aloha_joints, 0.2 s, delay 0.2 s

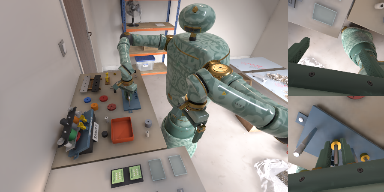R joints 106 16 -108 100 121 -88 70, 444 -33 942, 0 -1 -100, 61 -79 1, 21. L joints 85 92 -54 134 157 -135 95, 301 380 1087, 0 0 -100, 0 -100 0, 110. Torso joints 315. Base. Camera 579 651 1528, -26 -73 -63, -95 32 2
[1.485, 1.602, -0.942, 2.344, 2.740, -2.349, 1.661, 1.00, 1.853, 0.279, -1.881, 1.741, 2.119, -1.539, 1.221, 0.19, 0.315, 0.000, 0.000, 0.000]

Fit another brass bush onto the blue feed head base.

[1.485, 1.600, -0.943, 2.343, 2.740, -2.350, 1.663, 1.00, 1.816, 0.277, -1.893, 1.732, 2.071, -1.514, 1.214, 0.12, 0.315, 0.000, 0.000, 0.000]
